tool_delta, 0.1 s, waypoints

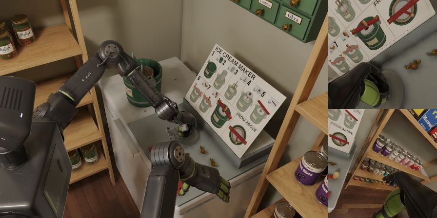R 110 740 437, 0 100 0, 100 0 7, 96, tips 15 -12 123, 21 106 124, 4 106 125, -13 107 122, -28 104 102. L 99 961 854, 1 100 1, -83 1 -56, 26, tips 15 -26 124, 21 -64 125, 4 -70 125, -12 -62 122, -28 -64 109. Base. Camera 1852, 0 69 73, 100 0 0

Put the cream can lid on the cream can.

R500500500500500500500 L496499479500500500485t501485496i499510497m500505499r500502500l500501500 B500500499
